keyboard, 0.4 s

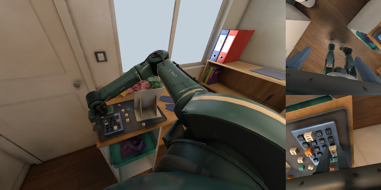R -211 445 348, -9 97 24, -94 0 -35, 18. L -375 169 21, 0 100 0, 67 0 74, 110. Base. Head -48 36. Camera 504, 0 59 81, 100 0 0

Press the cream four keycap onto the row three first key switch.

R> f7 w1 x7
